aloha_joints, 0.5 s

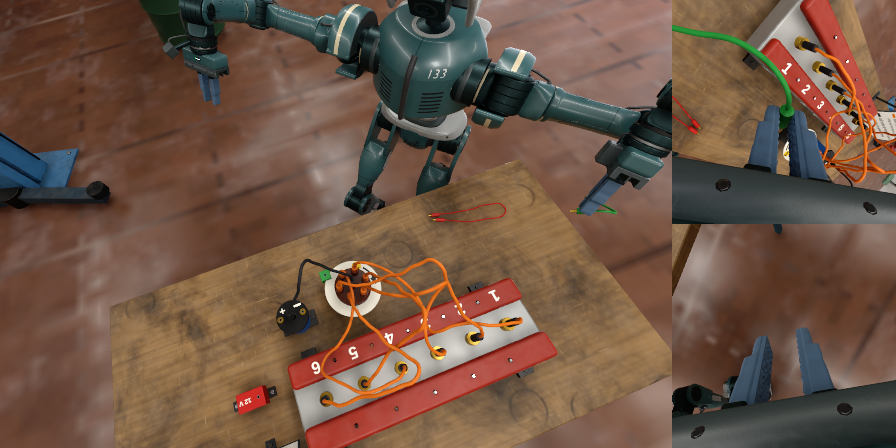R joints 68 91 -36 107 94 -99 17, 388 -471 1099, 38 1 -92, 0 -100 -1, 23. L joints 120 98 -68 117 103 -107 107, 316 447 1161, 51 -5 -86, 86 -8 51, 10. Torso joints 348. Base. Camera 784 215 1711, -34 -27 -90, -51 86 -7
[2.087, 1.707, -1.192, 2.040, 1.791, -1.875, 1.871, 0.10, 1.184, 1.593, -0.621, 1.874, 1.645, -1.728, 0.302, 0.21, 0.348, 0.000, 0.000, 0.000]

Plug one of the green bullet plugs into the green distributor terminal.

[2.112, 1.400, -1.079, 2.232, 1.820, -1.913, 2.021, 0.00, 1.184, 1.594, -0.622, 1.874, 1.646, -1.727, 0.301, 0.21, 0.348, 0.000, 0.000, 0.000]
